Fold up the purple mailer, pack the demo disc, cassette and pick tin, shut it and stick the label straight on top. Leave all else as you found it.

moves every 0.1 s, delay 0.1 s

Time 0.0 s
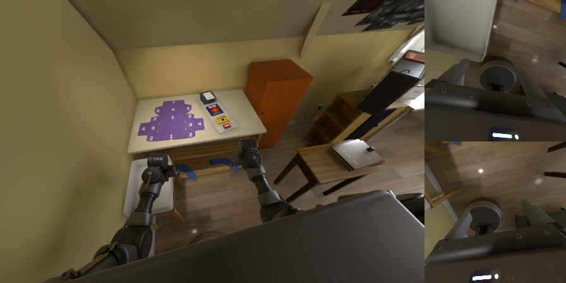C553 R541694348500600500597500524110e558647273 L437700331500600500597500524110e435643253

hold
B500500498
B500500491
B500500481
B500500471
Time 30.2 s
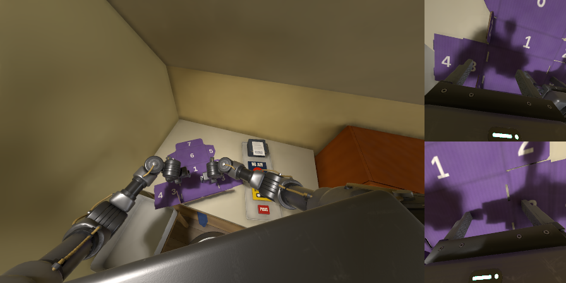C552 R497721344494598521596500528110e559636298 L454701332496597523596498529108e415634266

L505543492498500501500
L500545499
L498540502
L499531502
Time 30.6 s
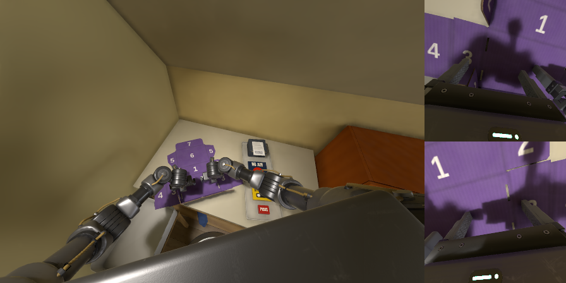C552 R497721344494598521596500528110e559637298 L457716328494598520596500529110e416634266

L499524502
L500514501
hold
hold
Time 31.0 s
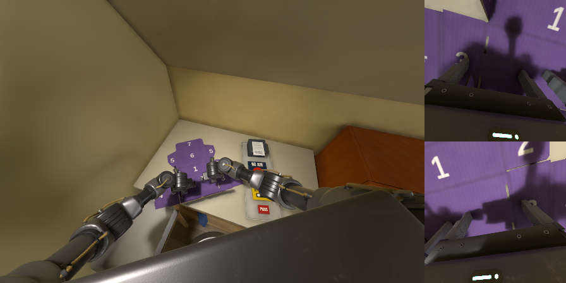C552 R497721345494598521596500528110e558636299 L456722329494598521596500529110e417634268

R501494498503500504500
R501476498508500508500
R500454500513501512500
R501443500515501514500
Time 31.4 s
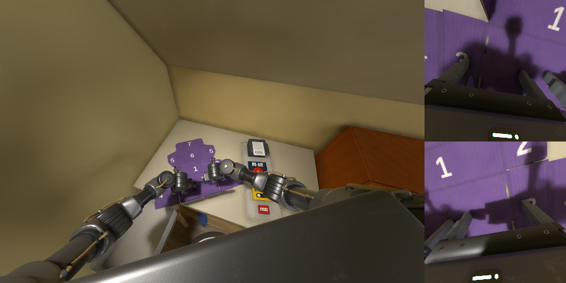C552 R498715343488595528596504528110e570638295 L457721328494598520596500529110e417634267

R506451492512500512500e550495492
R512466482506499509460e545495490
R517484474500499505460 Le501498504
R520495468497499503460
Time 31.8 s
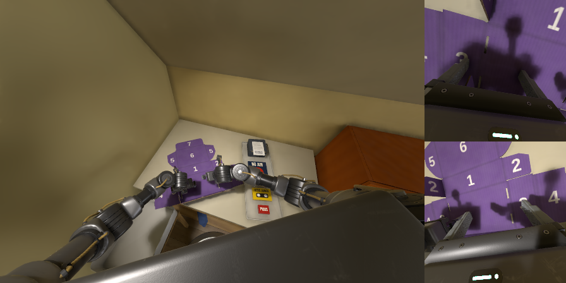C552 R500698338475588540595514529110e586637291 L456721328494598520596500529110e416634267

R522500466495498501460
R523502464494498500460
R523502466494498500460
R522502465494498501460e526496483
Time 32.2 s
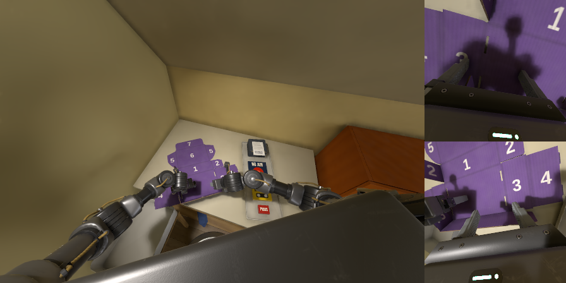C552 R509698325473590534594517530057e596637282 L456721328494598520596500529110e416634268

R522502466495498501460
R520502470495498500465
R513502481
hold
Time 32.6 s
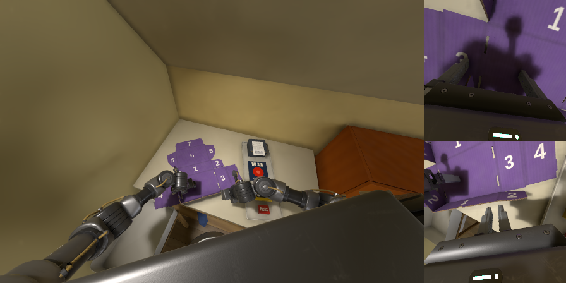C552 R517698311471592528593520532000e604635277 L456721328494598520596500529110e416634268

R500501501499500500500
hold
hold
hold
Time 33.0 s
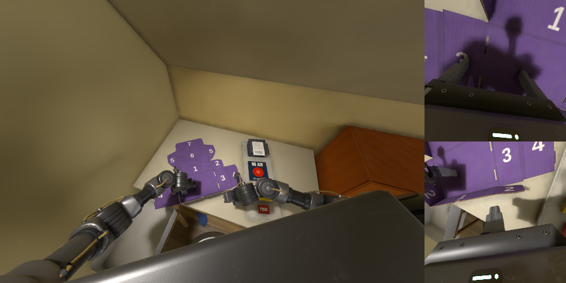C552 R518698310471592527593520531000e605635277 L456721328494598520596500529110e416634268

hold
hold
R499502504
hold
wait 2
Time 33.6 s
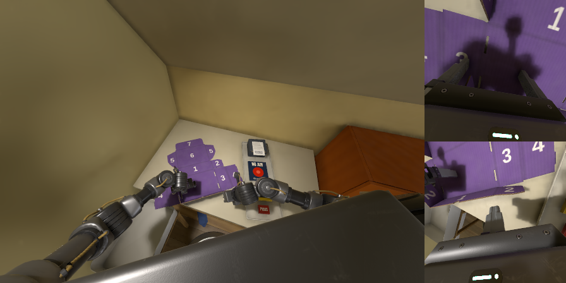C552 R518698311471592527593520531000e604635277 L456721328494598520596500529110e416634268

R500516502496500499500
R500532502491500498500
R499544502488500497500
R501545503487500496500
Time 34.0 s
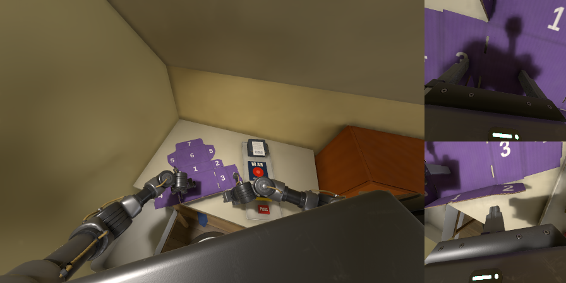C552 R518707311473595518593521530000e600636278 L456721328494598520596500529110e416634268

R509538509489500496500
R518526518492500498500
R521513530496500499500e501491519
R519506539
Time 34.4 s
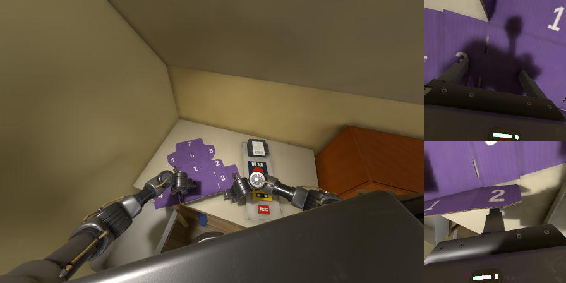C552 R523719317476597508594521527000e596636283 L456721328494598520596500529110e416634268

R507501544498499499500
R495501545496499499500
R479500541495499498500
R470501534494499498500
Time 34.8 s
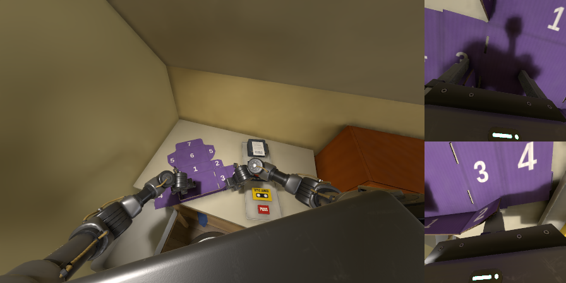C552 R523719333477597504594521528000e587634295 L456721328494598520596500529110e416634268

R461500522494499498500
R457500510494499498500
R456500494494499498500
R459501483495499498500
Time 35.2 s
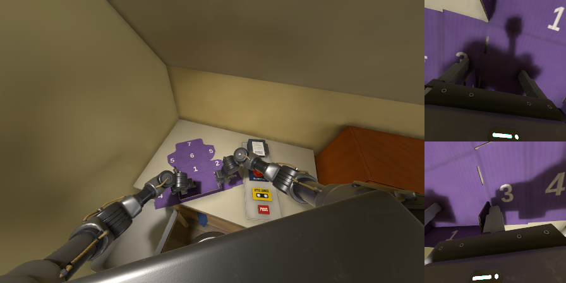C552 R507719337480598495594521527000e568633304 L456721328494598520596500529110e416634268

R469501473496499499500
R478501470497499499500
R489502479
R496502493
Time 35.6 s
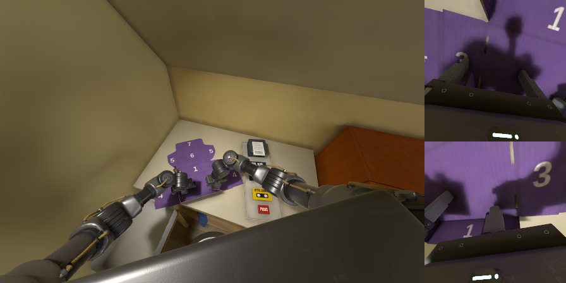C552 R497719326481598491594521528000e562635301 L456721328494598520596500529110e416634268

R507501513500500500500
R515498527501501501500
R526490533503501501500
R534482532505501501500e534491510
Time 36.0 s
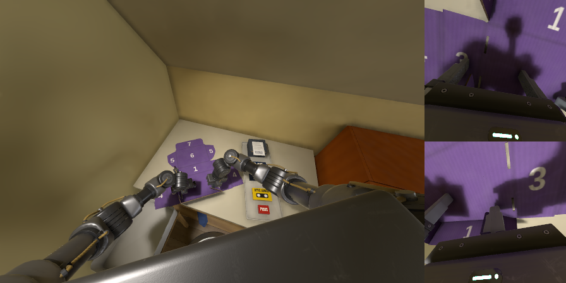C552 R503717333480598493594521527000e565633303 L456721328494598520596500529110e417634268

R535474533509501501500
R530472537512502500540
R520477545514503499500
R512486554515503499500
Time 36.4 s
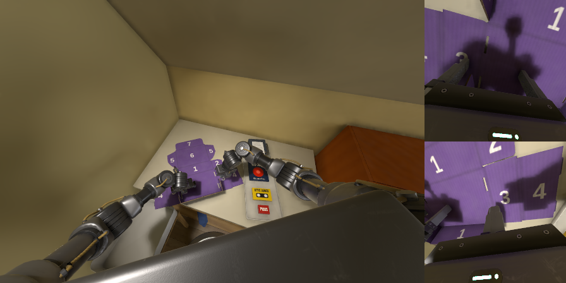C552 R514707347480598508595517528006e578630306 L456721328494598520596500529110e416634268

R504502558512502499500
R501514557509501499500
R497520550507501500500
R497518541506501500500
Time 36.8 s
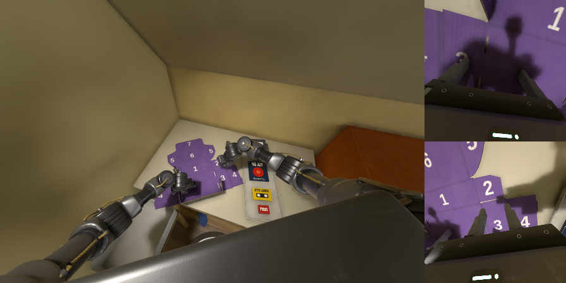C552 R515710370481596523595512528040e574626311 L456721328494598520596500529110e416634268

R498512525
hold
hold
hold
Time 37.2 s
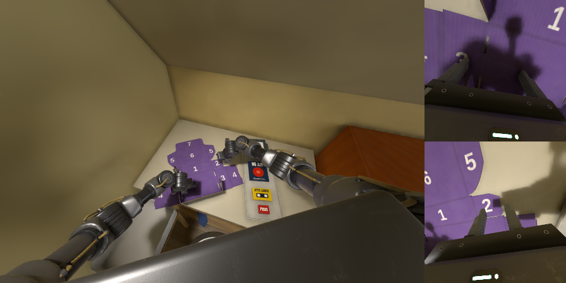C552 R515712374481595525595512528040e569625314 L456721328494598520596500529110e416634268

hold
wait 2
R499503501
hold
hold
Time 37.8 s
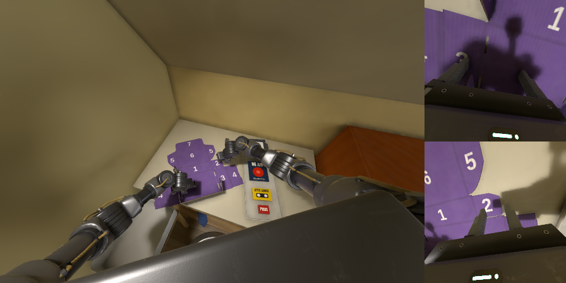C552 R515712374481595525595512528040e569625313 L456721328494598520596500529110e416634268

hold
R498511502
R498519502
R497520501
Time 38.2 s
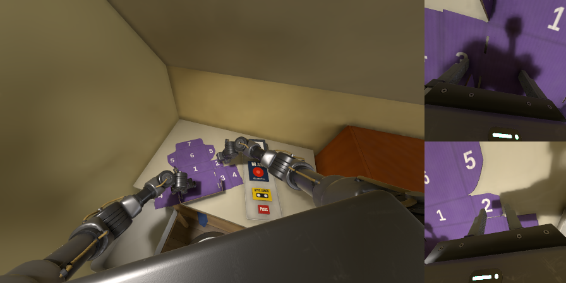C552 R514716374481595525595512528040e567625313 L456721328494598520596500529110e416634268

R498515501
R498513501
R498511501
R493507500
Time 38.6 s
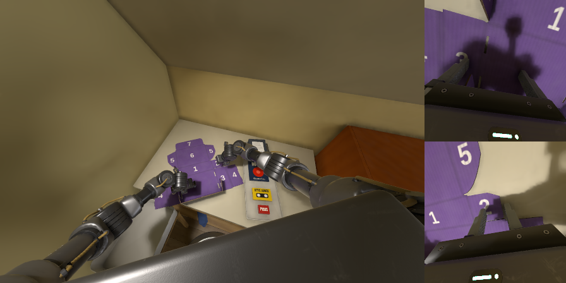C552 R514720374481595525595512528040e563626313 L456721328494598520596500529110e416634268

R487504498
R488503498500499501500
R492502499
R493498499
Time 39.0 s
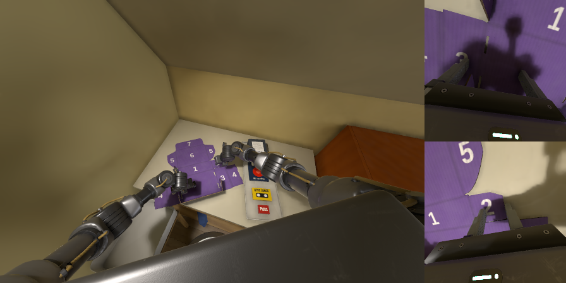C552 R511721373482595526595511528042e561626313 L456721328494598520596500529110e416634268

R493492499
R491486499
R488482498e508497503
R484480497
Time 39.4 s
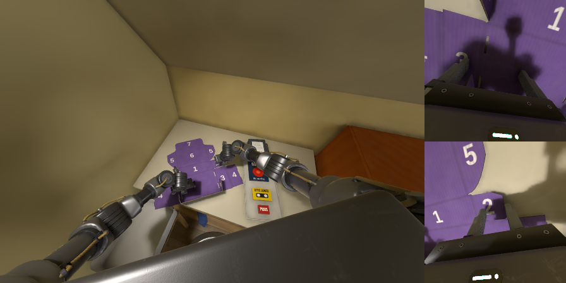C552 R511716373482595526595511528042e564626313 L456721328494598520596500529110e416634268

R480478495
R475479494 L500510501
R472483492
R469488491
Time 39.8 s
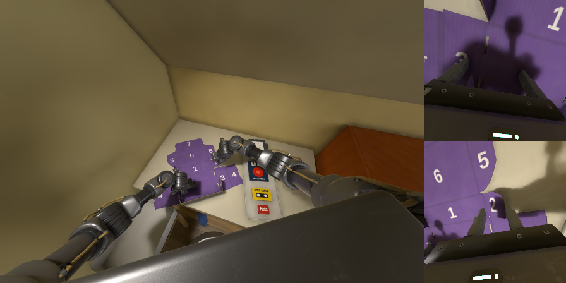C552 R505706372482595526596510528042e565625314 L456721329494598520596500529110e416634268

R468493491
R467500491
R467505491
R469512492
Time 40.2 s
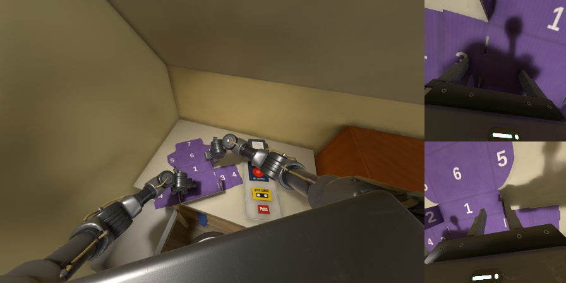C552 R493702368481595526595511528040e558625314 L456721329494598521596500529110e416634269

R473519493
R480528495
R489536498 L500510501
R496540500
